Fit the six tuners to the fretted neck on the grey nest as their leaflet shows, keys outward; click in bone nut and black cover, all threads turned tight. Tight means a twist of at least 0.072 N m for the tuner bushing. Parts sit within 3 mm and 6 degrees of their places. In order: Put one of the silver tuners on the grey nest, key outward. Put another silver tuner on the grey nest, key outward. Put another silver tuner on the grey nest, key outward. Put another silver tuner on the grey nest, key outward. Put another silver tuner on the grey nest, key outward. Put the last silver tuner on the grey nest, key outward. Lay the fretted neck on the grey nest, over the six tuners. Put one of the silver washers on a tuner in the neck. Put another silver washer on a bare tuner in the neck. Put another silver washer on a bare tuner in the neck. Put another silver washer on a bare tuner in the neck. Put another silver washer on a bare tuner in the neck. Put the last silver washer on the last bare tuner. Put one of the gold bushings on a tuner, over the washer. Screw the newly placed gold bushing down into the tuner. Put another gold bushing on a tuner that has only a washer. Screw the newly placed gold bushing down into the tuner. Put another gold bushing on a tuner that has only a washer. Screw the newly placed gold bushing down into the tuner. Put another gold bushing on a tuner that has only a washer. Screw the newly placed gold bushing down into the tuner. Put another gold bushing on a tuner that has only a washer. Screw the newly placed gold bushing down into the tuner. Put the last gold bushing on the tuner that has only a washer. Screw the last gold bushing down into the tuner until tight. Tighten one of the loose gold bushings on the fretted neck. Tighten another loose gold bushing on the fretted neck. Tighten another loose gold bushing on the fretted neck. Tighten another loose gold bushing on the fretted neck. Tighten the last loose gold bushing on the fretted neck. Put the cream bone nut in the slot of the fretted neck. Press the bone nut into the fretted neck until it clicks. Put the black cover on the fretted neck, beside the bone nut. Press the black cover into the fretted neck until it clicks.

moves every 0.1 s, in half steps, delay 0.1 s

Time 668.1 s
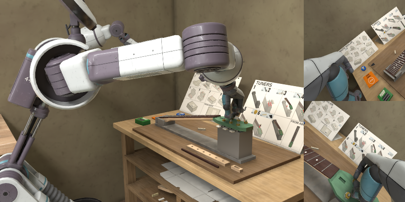C513 R584597580499600500577500564000t521544633i527571636m509554584e535512455 L477553721500600500407500464042t522484647i521399648m509445593e342529716

R503502494500538500500
R501500494498540498500i503484490m500500497
R501500494498542498500m500501497
R500502498500542500500
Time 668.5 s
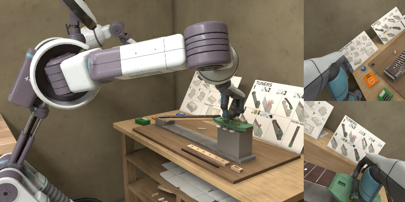C513 R584596579500600500592500540000t523544634i533569636m509554580e536512458 L478553721500600500407500464042t522484647i521399648m509445593e342529716

R498502502500542500500e513490535
R498502502498536498500
R500502504498520498500t505517491i494486491m500501500
R500500504498508500500t503510495i493491494
